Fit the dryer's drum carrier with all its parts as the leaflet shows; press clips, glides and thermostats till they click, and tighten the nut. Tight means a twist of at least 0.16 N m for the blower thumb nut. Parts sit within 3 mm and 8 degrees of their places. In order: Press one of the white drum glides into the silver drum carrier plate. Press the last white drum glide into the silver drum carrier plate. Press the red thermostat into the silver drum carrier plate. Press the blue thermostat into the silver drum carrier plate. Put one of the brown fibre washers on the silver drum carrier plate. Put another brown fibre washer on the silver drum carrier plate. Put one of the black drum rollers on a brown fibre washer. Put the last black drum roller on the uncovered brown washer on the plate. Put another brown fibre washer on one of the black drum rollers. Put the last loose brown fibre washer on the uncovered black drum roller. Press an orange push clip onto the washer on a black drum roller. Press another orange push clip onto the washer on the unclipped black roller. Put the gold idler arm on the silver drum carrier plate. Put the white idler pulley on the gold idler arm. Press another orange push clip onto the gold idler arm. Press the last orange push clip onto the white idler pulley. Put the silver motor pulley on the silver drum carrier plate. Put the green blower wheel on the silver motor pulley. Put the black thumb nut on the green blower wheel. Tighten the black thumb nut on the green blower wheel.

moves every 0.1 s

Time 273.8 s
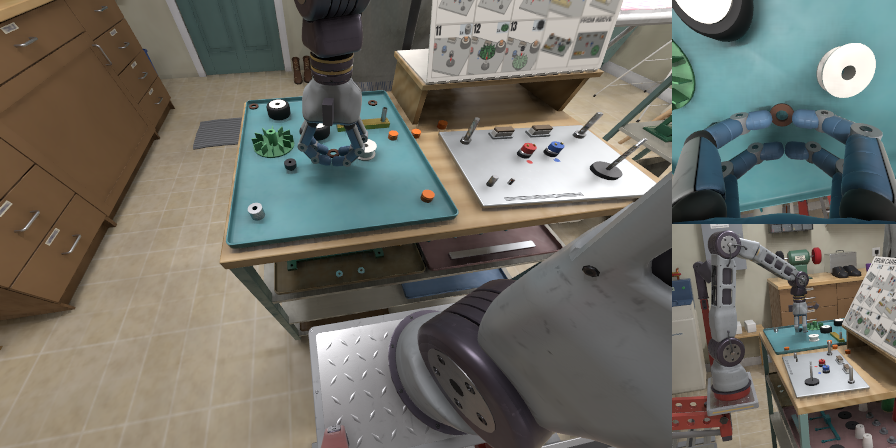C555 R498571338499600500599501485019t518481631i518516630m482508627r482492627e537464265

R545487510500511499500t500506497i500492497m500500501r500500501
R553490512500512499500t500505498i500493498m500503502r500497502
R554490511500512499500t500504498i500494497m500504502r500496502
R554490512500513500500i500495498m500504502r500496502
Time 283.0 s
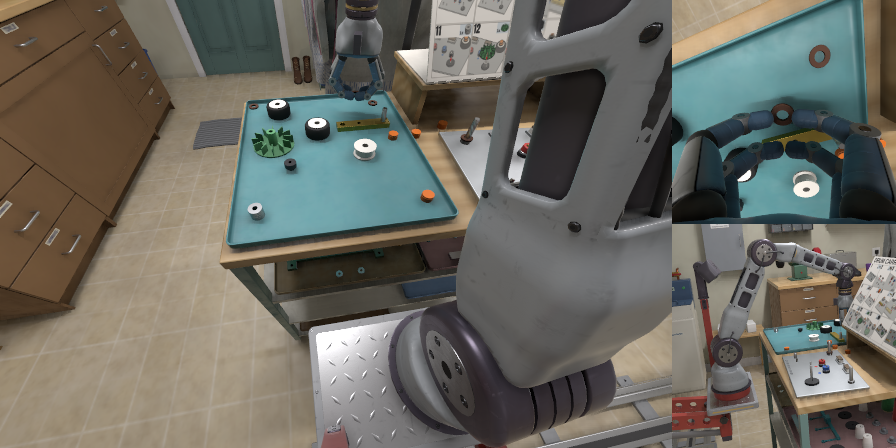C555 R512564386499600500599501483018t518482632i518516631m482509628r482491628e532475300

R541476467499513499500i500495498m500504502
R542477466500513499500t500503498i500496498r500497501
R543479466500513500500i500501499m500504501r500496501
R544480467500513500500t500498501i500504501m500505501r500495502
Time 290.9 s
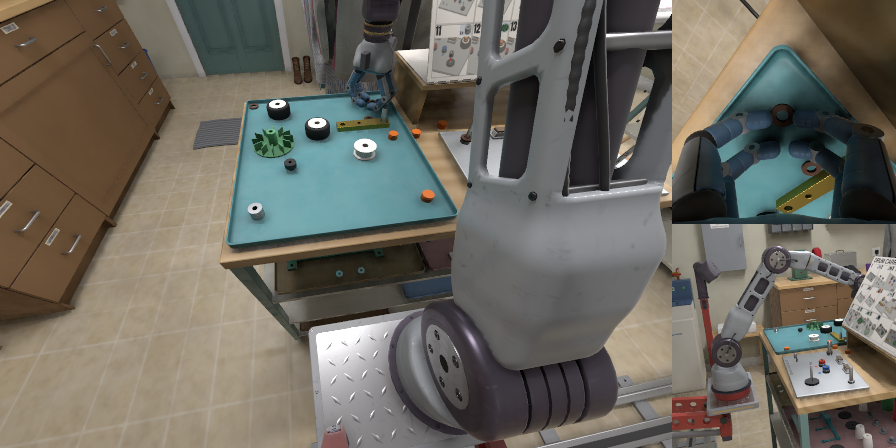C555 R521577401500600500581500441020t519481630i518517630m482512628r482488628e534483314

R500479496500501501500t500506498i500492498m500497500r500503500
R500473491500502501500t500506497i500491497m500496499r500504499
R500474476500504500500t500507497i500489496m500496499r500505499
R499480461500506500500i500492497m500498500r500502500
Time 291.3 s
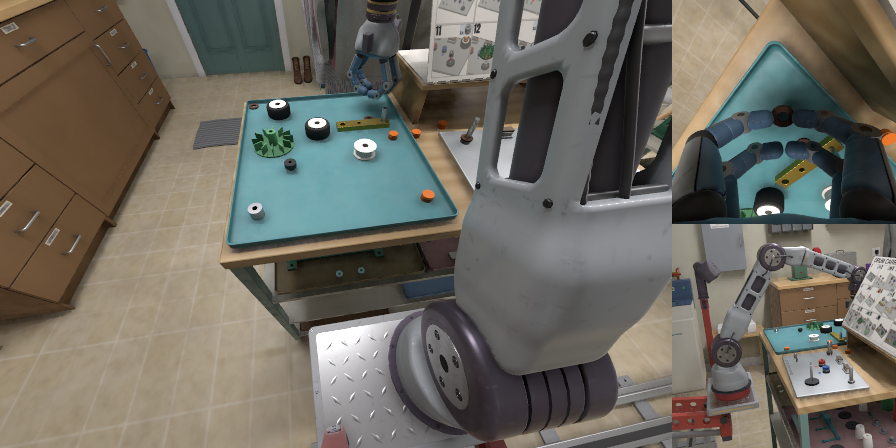C555 R521568397500600500579500438018t519483631i518516631m482508627r482492627e535479308

R499484450500508500500t500505498i500493497m500501501r500499501
R499487447500508500500t500504498i500494498m500503502r500497502
R500488445499508500500i500495498r500497502
R503488447499509500500t500503498i500496498m500503501r500497501
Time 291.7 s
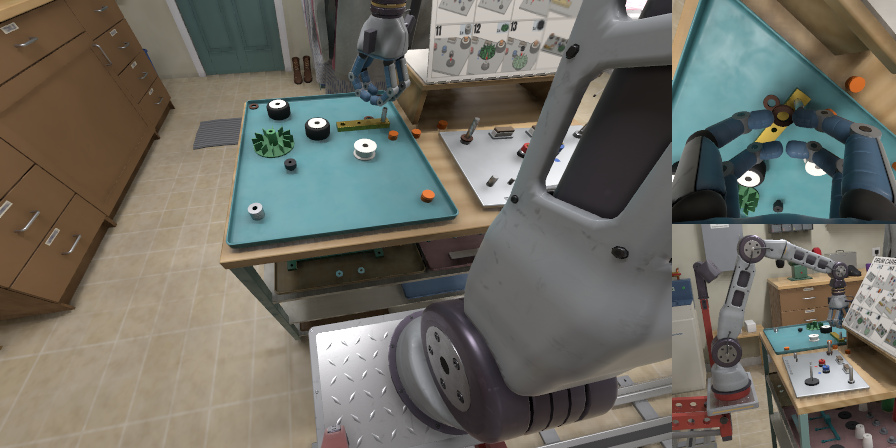C555 R521562376500600501572501430018t519483631i518517632m482510629r482490629e537469288

R513488451499511500500t500502499i500496498r500497501
R525488457499511500500m500502501
R538489470499511500500
R548491484499510499500i500497499
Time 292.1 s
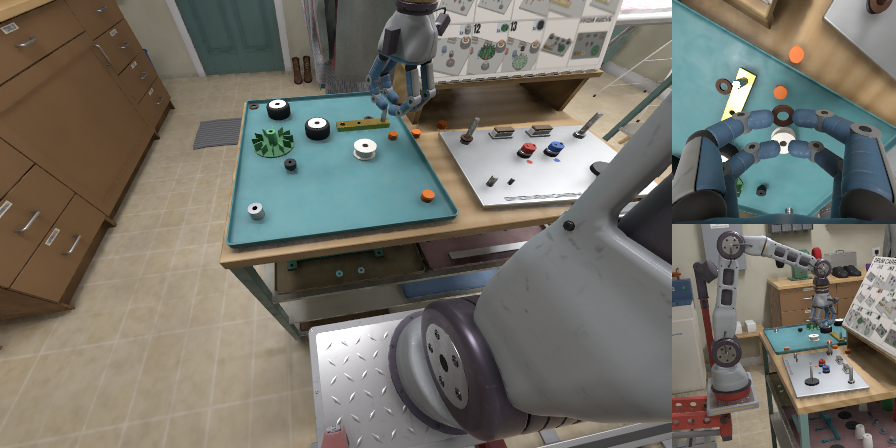C555 R530557359499600500560501420018t519483631i518516632m482512630r482488630e541465270

R553494496499510499500m500501500
R555495501500509500500
R555496503500509500500
R555496503500509499500
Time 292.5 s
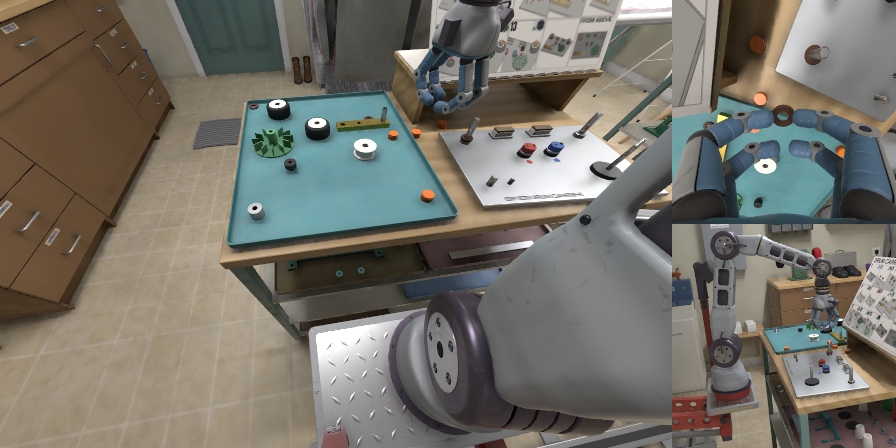C555 R552555358499600500549501413018t519483631i518517632m482513630r482488630e544464268

R555498504499509499500
R555498504500508499500
R556499503500508499500
R555499502500509499500
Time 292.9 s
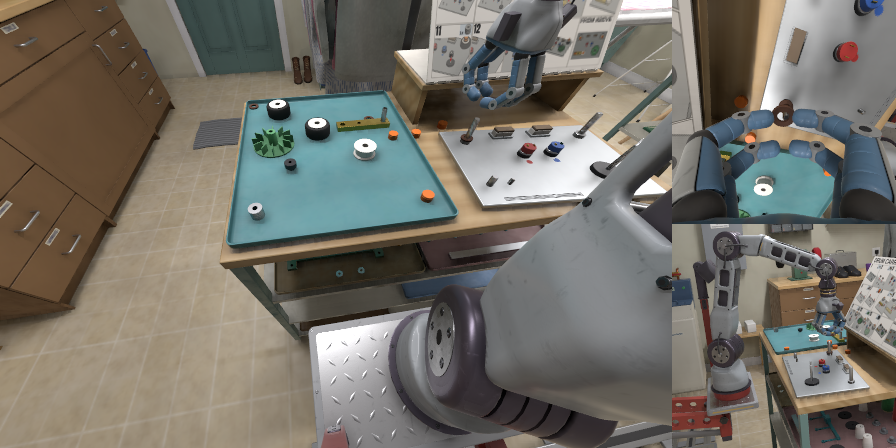C555 R574554359499600500538501407018t519483631i518517632m482513630r482488630e549465272

R555501503500509499500
R555501503500509499500
R555502503500508499500
R555503503500508499500
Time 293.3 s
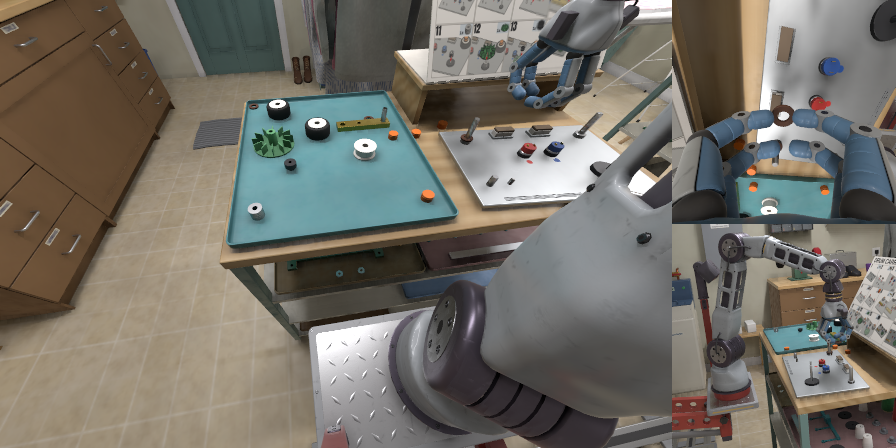C555 R597554360499600500526500403018t519483631i518517632m482513630r482488630e556467279

R555504503500509500500
R554504503500509500500
R552504503500508499500
R549504503500508499500
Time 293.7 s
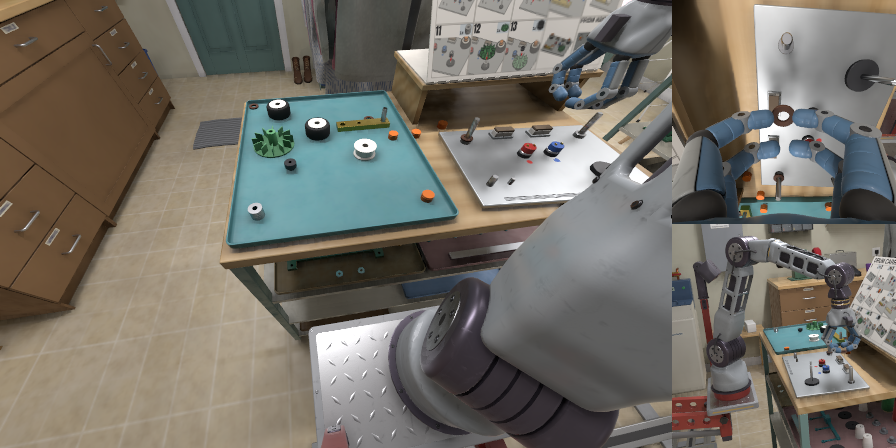C555 R619556361499600500514500401018t519483631i518517632m482513630r482488630e567472286

R539504502500506499500
R527503501500504499500
R513501501500502499500
hold
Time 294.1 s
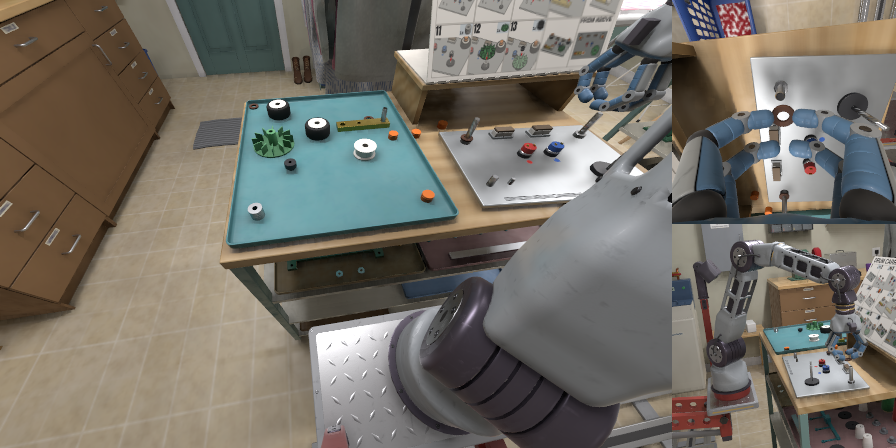C555 R631557362500600500508500400018t519483631i518517632m482513630r482488630e573475290

R500499500
hold
hold
R506504502500500503500
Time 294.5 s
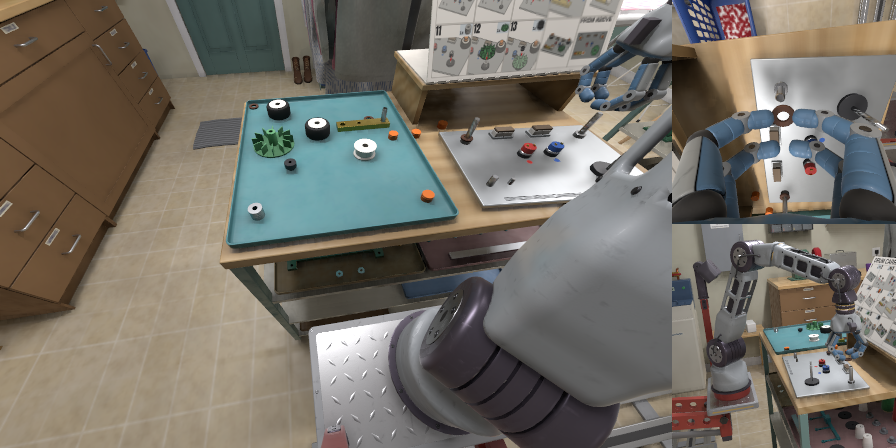C555 R631557362500600500508500400018t519483631i518517632m482513630r482488630e573475290

R511507503499500506500
R512510503499500506500
R506509502500500504500
R503509501
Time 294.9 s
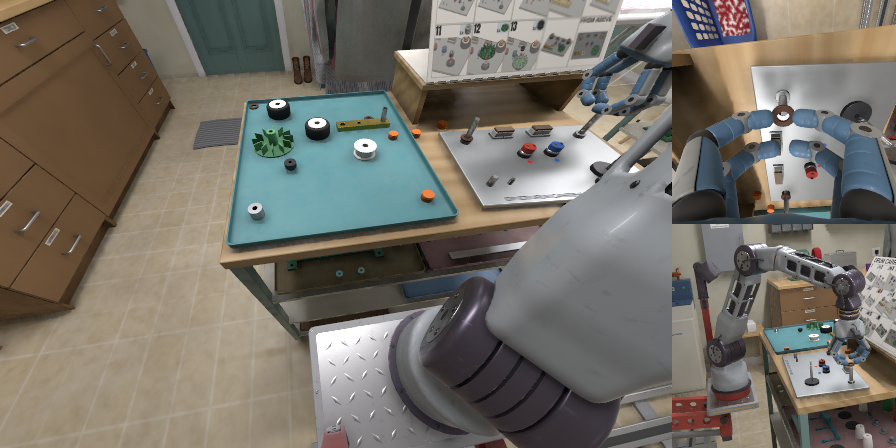C555 R634560363493600499508500400018t519483631i518517632m482513630r482488630e579478294

R501510500
R500514500
R500519500
R500521500
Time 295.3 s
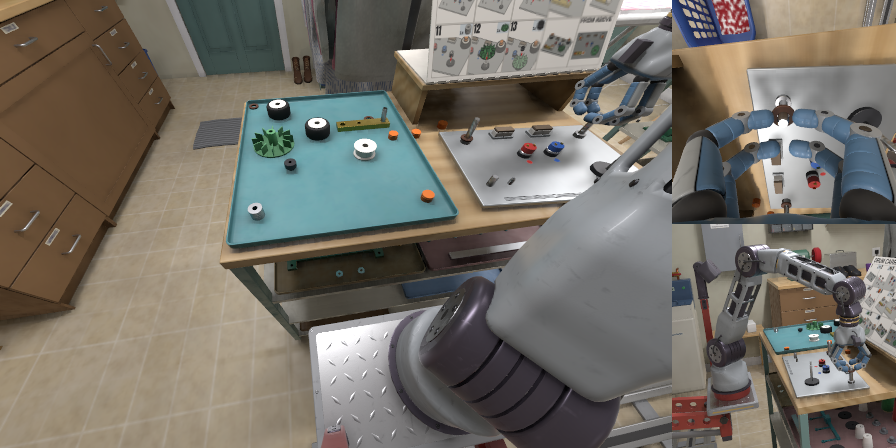C555 R635566363493600499508500400018t519483631i518517632m482513630r482488630e580479295

R500520500
R500515500
R499510500
R499505500
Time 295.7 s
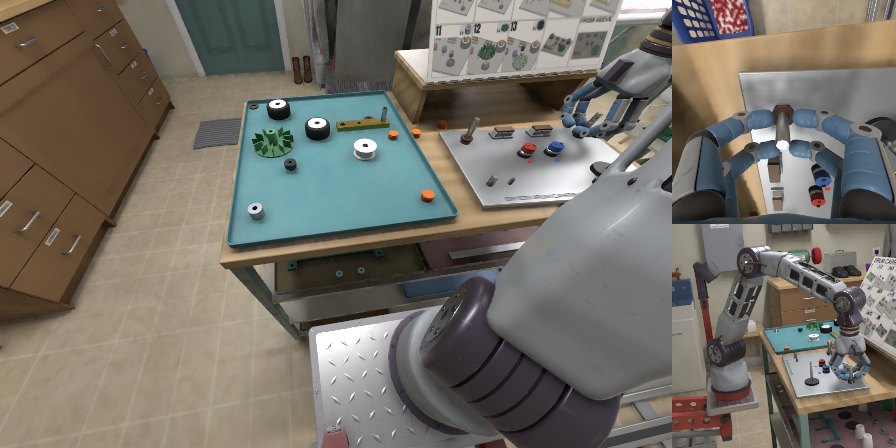C555 R635572363493600499508500400018t519483631i518517632m482513630r482488630e581480296

R500502500
hold
hold
R500500500t500501500i500498499
R500499500t500501500i500499500
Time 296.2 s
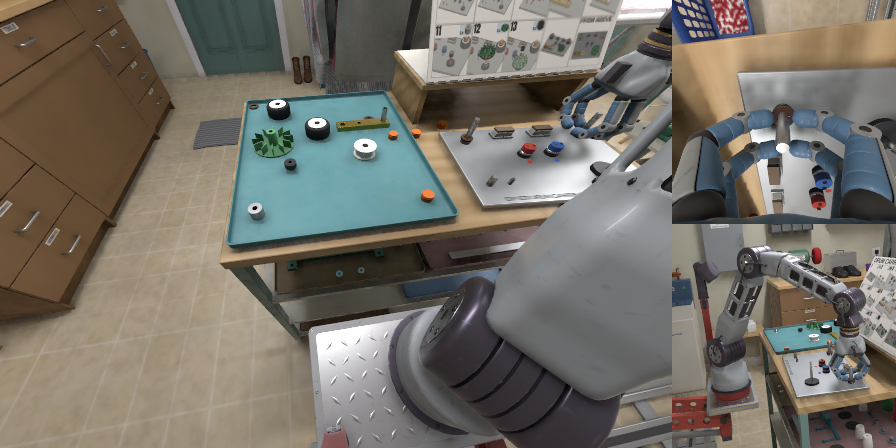C555 R635573363493600499508500400018t519483631i518517632m482513630r482488630e581480296

Rt500499500i500501500m500501500
Rr500499500
Rt500498500i500502500m500502500r500498500
Rt500496499i500504499m500506500r500493500
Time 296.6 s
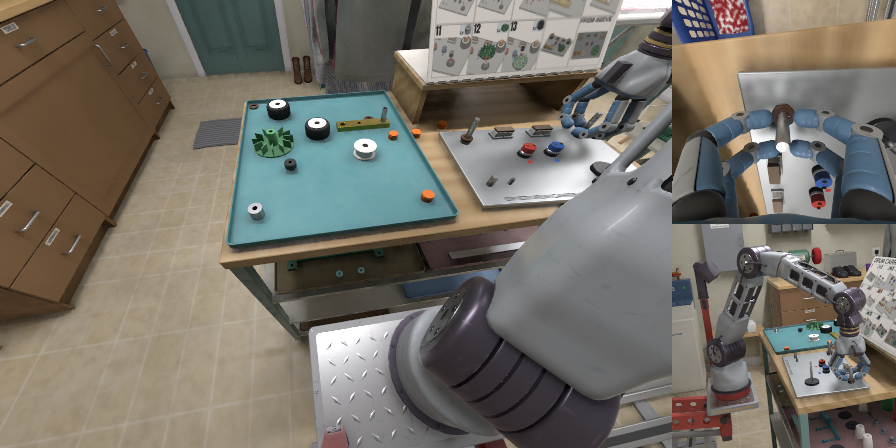C555 R635572363493600499508500400020t519482631i518518632m482514630r482487630e581480296

Rt500494500i500506499m500509501r500490501
R500499500t500491501i500509499m500512501r500488501
R500493500t500490501i500510499m500512500r500488500
R499486500t500490503i500511502m500512502r500488502
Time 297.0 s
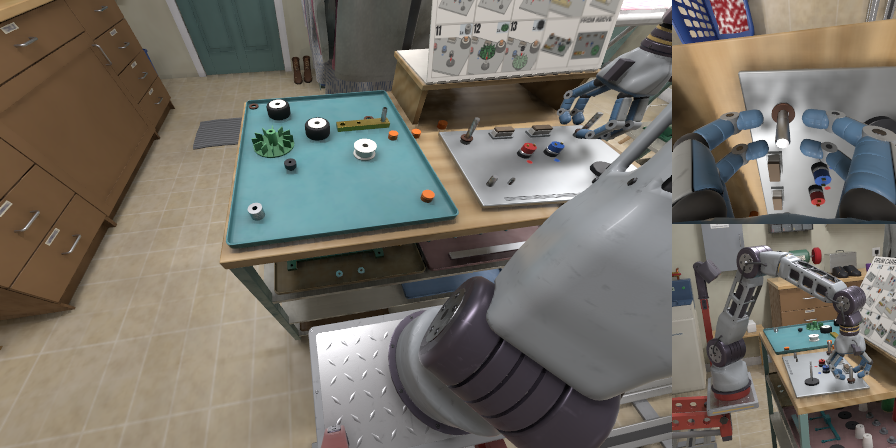C555 R635571363493600500508500400041t519471632i518528631m482527631r482473630e581480296

R491480500500499500500t500489507i500511507m500512507r500488507
R480480499500497500500t500493506i500509508m500509508r500491508
R464484498500495499500i500505505
R452488497500493499500
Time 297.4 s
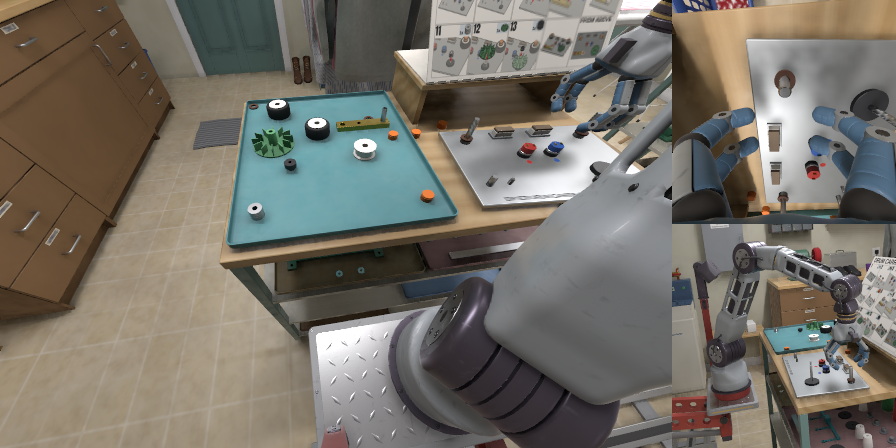C555 R624563363494600499512500401060t519462638i518538638m482538639r482462638e575476292

R444491497500492499500
R443492496500492500500
R442493496500492500500
R442493496500492500500
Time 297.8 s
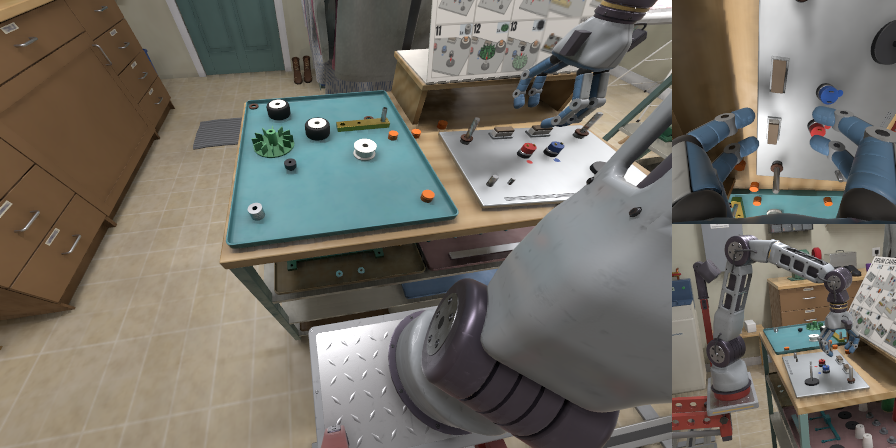C555 R601560361495600499524500403060t519462638i518538638m482538639r482462639e562470285

R442494497500492500500
R443495497500492500500
R443496497500492500500
R442497496500492500500
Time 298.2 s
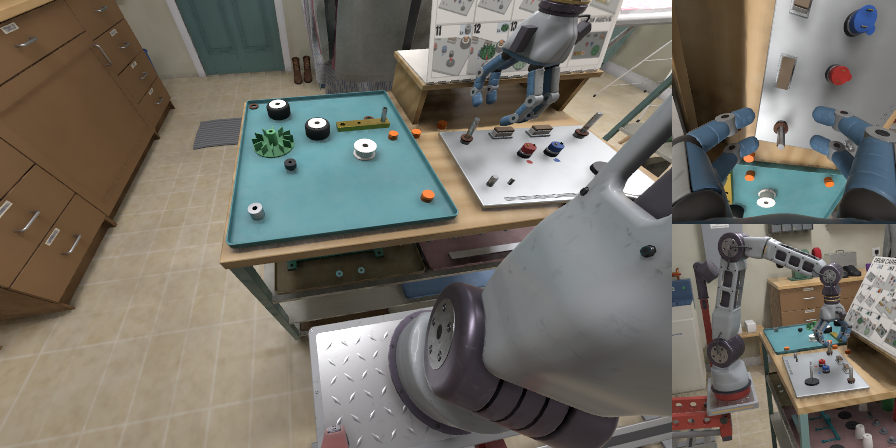C555 R578558360496600498535500406060t519462638i518538638m482538639r482462639e552466277

R442498496500492500500
R442499497501492500500
R442500497501492500500
R442501496500492500500
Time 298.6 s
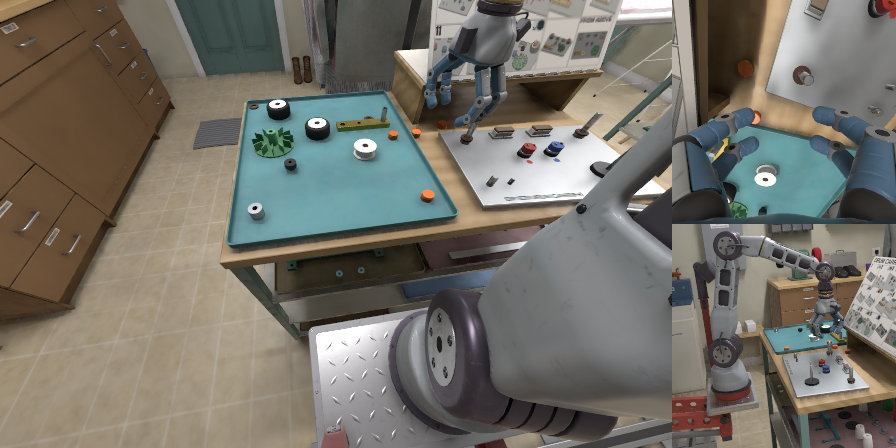C555 R554558358498600499545500411060t519462638i518538638m482538639r482462639e546465271

R443502496500492500500
R443503497500492500500
R442504499501492500500
R442505501500492500500
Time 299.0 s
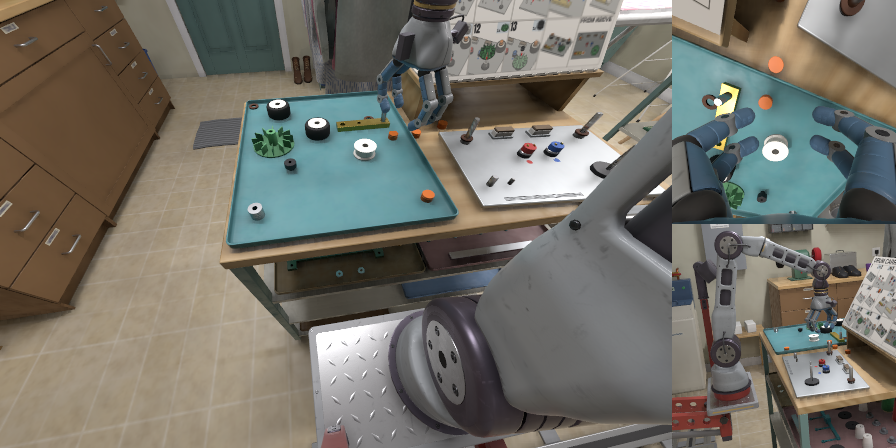C555 R530560357499600499555500416060t519462638i518538638m482538639r482462639e542465270

R443505504500491500500
R444506508500491500500
R444508512501492501500
R445508516501492501500
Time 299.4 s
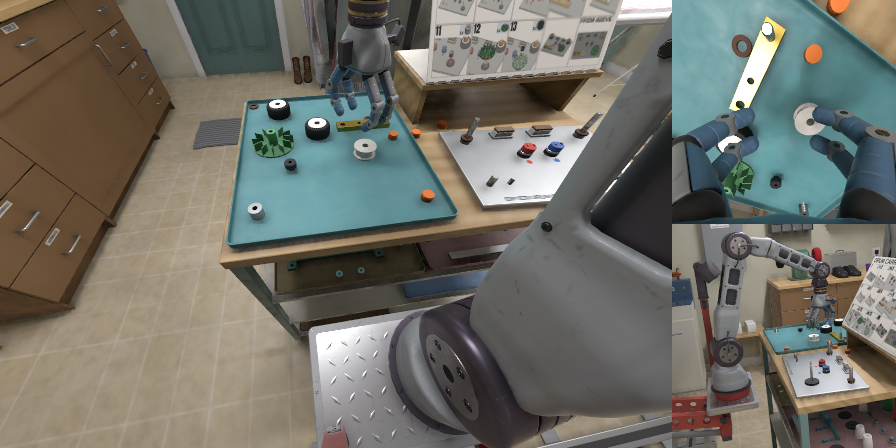C555 R508562361500600499564500424060t519462638i518538638m482538639r482462639e536466276

R447509518501492500500
R451509517500493500500
R461507514500495501500
R473504510501496501500
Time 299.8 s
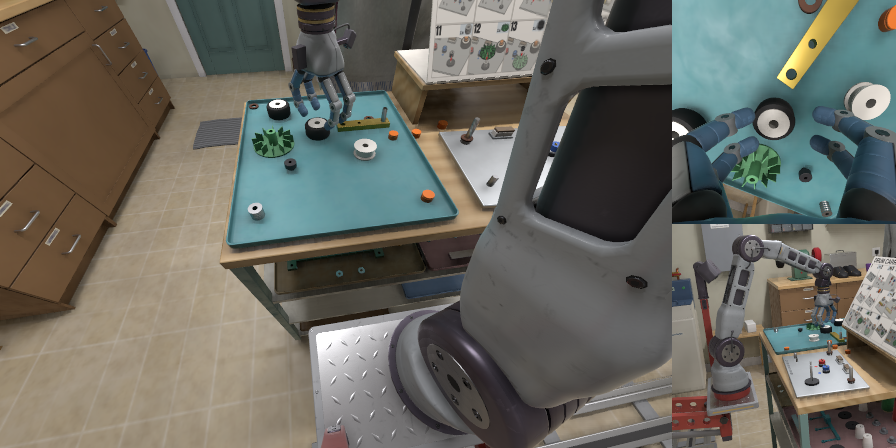C555 R490565367500600500571500430060t519462638i518538638m482538639r482462639e528470287

R486502505
hold
hold
hold
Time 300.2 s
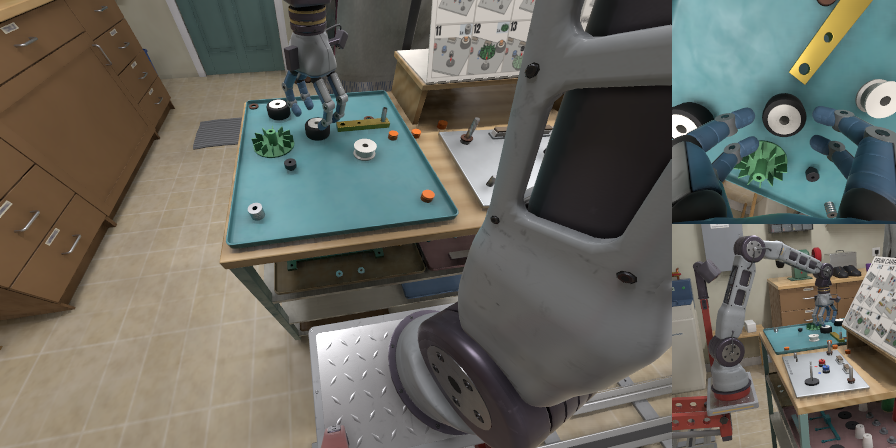C555 R487566368500600500572500431060t519462638i518538638m482538639r482462639e526471288

R501510501
R501520501
R501523500499500500500
R501517500
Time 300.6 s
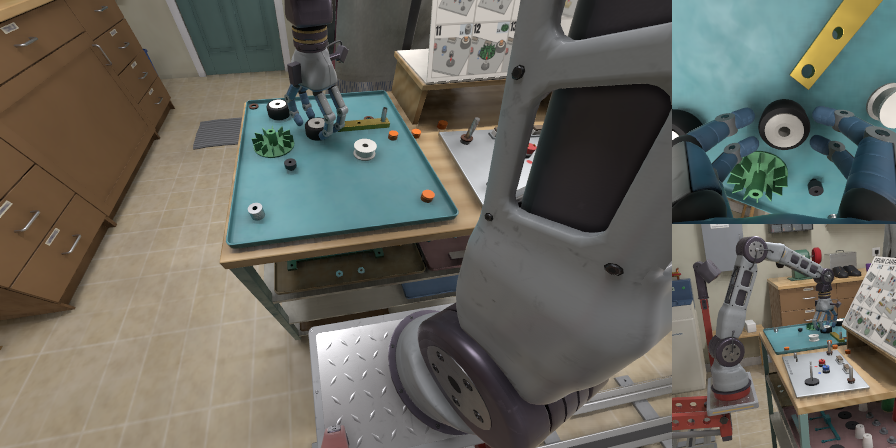C555 R487572368500600500572500431060t519462638i518538638m482538639r482462639e525472290

R500510500
hold
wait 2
R501500500t500502498i500498498m500499498r500502498
R501501500t500505493i500495493m500495493r500505493
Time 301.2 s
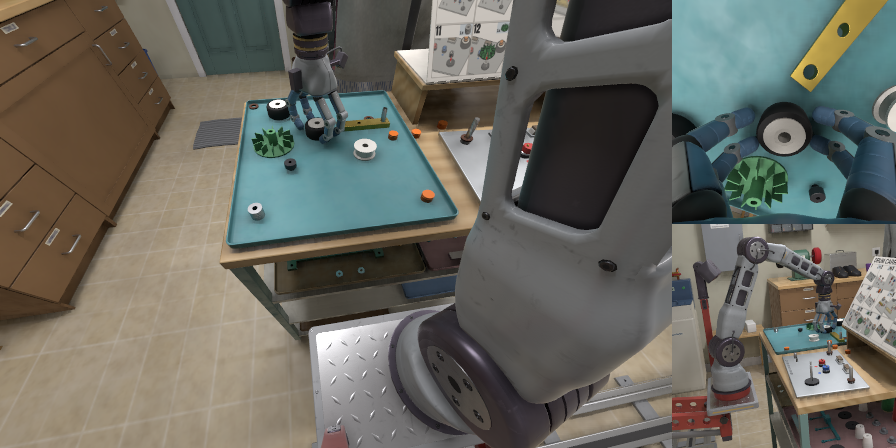C555 R487574368500600500572500431059t519463638i518538638m482537638r482463638e525472291

Rt500508493m500492492r500508492
Rt500508495i500496495m500496494r500504494
Rt500500499i500495498m500496498r500504498
R500499500i500495499m500497499
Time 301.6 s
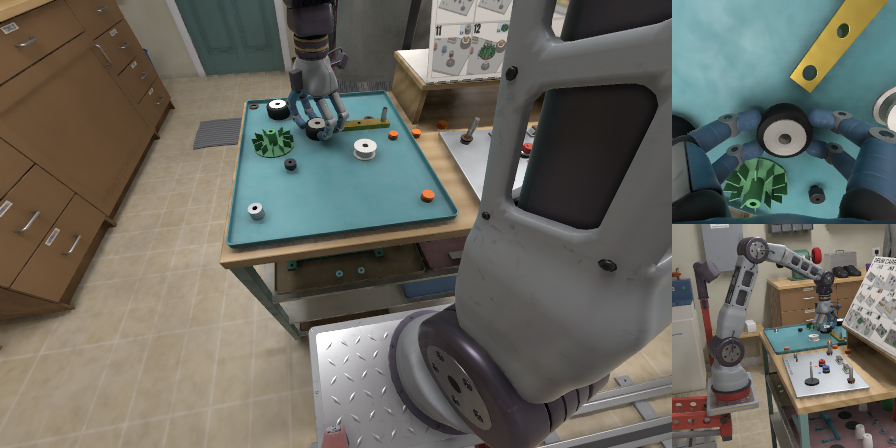C555 R488574368500600500572500431045t519470631i518532631m482531631r482470631e525472291

R500492500t500500504i500493498m500491497r500508497
R502486499t500508502i500486494m500484493r500516493
R513485495500502500500t500513499i500480491m500479490r500522489
R526490491500505500500r500522490
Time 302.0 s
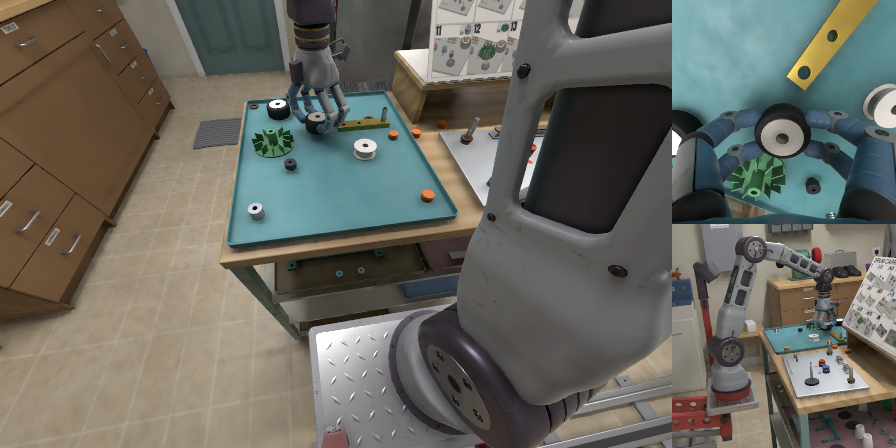C555 R489570367500600500571500430041t519470635i518528630m482527629r482471630e527471289

R539490486500507500500t499511497
R547489483500508500500i500482492
R552488481500509500500m500481492
R553489481500510499500t500511497
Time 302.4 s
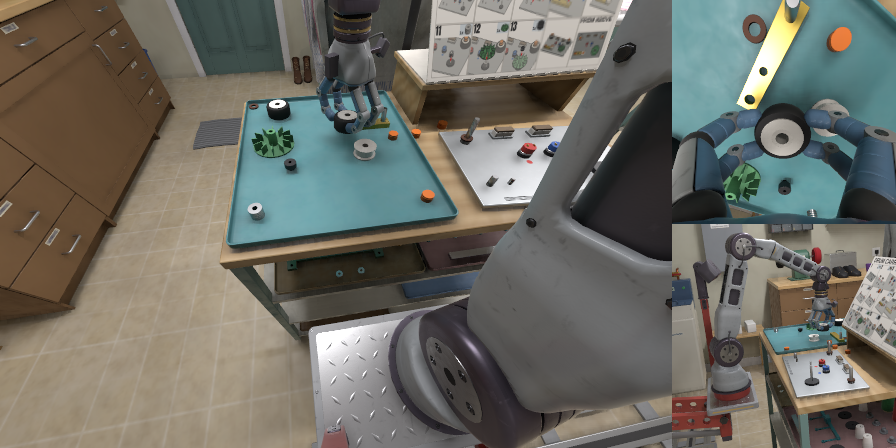C555 R507566361499600500563501423041t518471635i518528630m482527629r482471630e535467279

R554489483500510499500
R554488486500510499500
R555488490499510499500
R555488494499509499500
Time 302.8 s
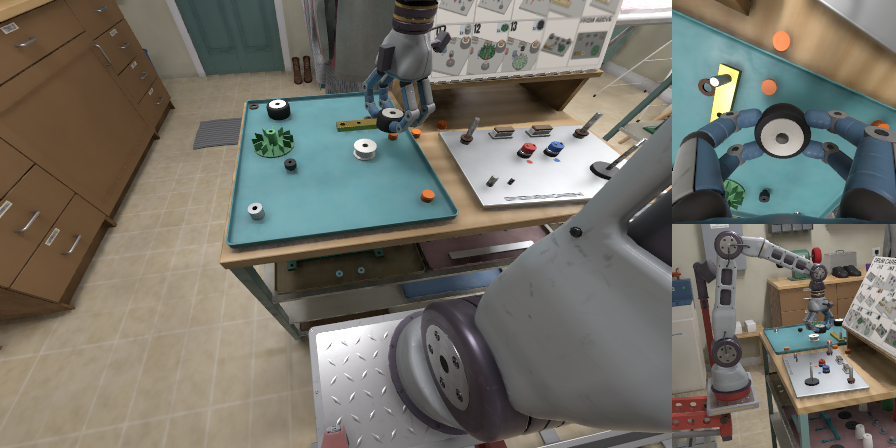C555 R529562355499600500552501414041t519471635i518528630m482526629r482471630e541464268

R556489498500509500500
R556489500500509500500
R554489502500509499500
R550490503500509499500
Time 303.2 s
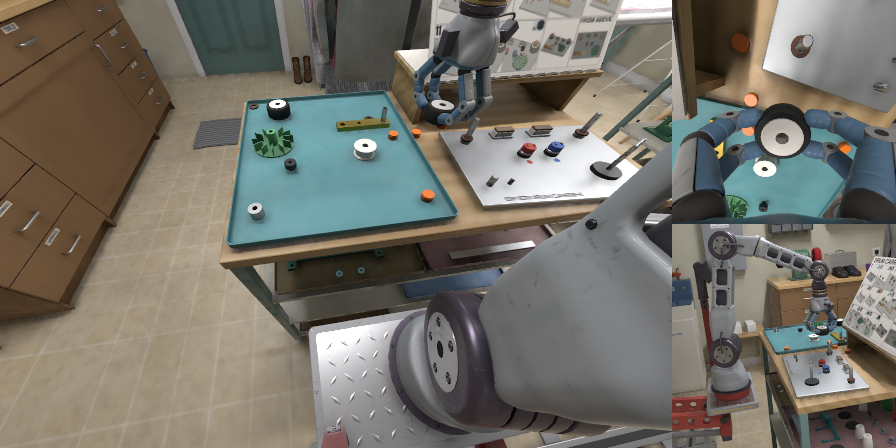C555 R552557354499600500540501409041t519471635i518528630m482526629r482471630e544464266

R540492502500507499500
R529494502499505499500
R515496501
Rt500512496m500483493
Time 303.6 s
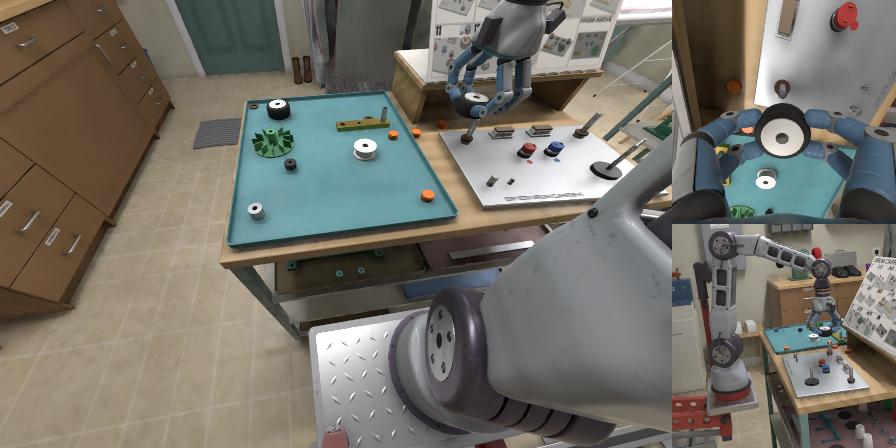C555 R564555355499600500533500406041t519471635i518528630m482526629r482471630e546464267

hold
hold
hold
R507503503502500499500
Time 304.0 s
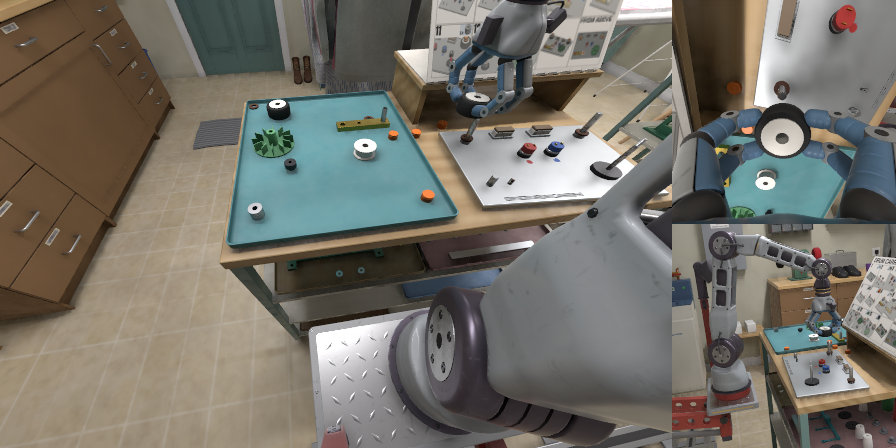C555 R564555355500600500533500406041t519471635i518528630m482526629r482471630e546464267

R514506505503500498500
R518508506503500498500
R515508506503500498500
R510508504
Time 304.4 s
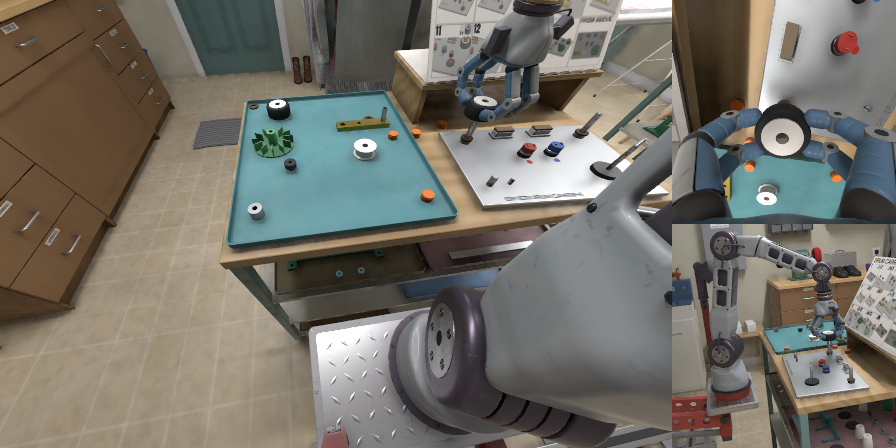C555 R571558358502600504533503406041t519471635i518528630m482526630r482471630e547465269

R504508502
R501512500501500500500
R500516500
R500520500
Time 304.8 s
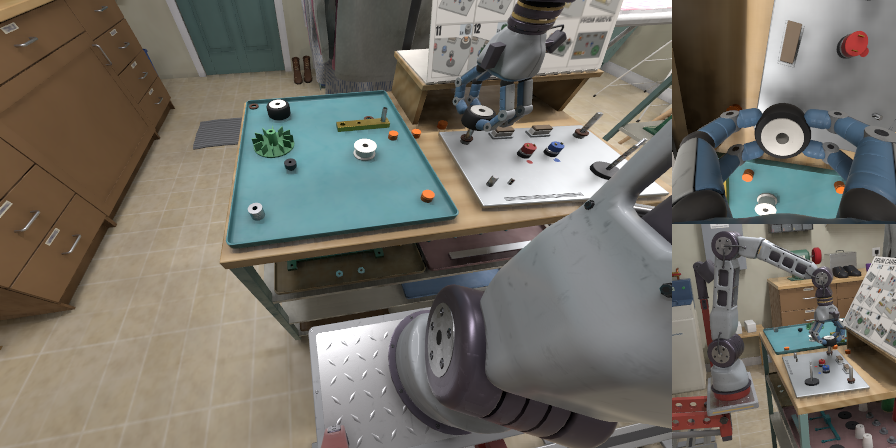C555 R572563358502600505533504406041t519471635i518528631m482527630r482471630e547465270

R500521500
R500518500
R500512500
R500506500
